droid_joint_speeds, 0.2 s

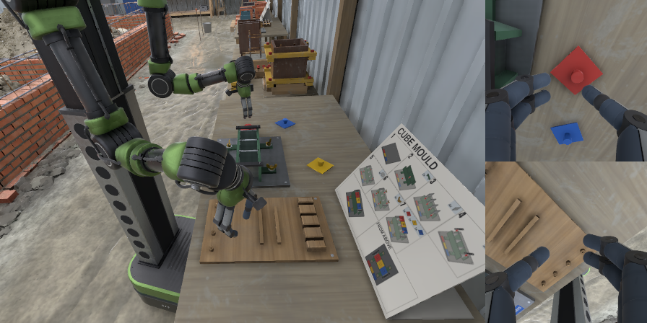R joints 24 7 105 42 -105 105, 494 -323 1013, 0 0 -100, -42 -91 0, 39, tips 0 -29 145, 12 28 147, -12 28 146. L joints 14 -15 118 -40 -107 -87, 330 352 957, 4 -1 -100, -45 89 -3, 36, tips 0 28 145, 12 -26 146, -12 -26 147. Torso joints 772. Base. Camera 638 -702 1500, -25 76 -60, 96 27 -6

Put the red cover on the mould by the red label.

[0.00, 0.00, 0.00, 0.00, 0.00, 0.00, 0.69, 0.000, 0.000, 0.000, 0.000, 0.000, 0.000, 0.000, 0.000, 0.000, 0.21, 0.12, -0.47, 0.04, 0.22, 0.14, 0.71, 0.000, 0.000, 0.000, 0.000, 0.000, 0.000, 0.000, 0.000, 0.000, 0.000, 0.000, 0.000, 0.00]
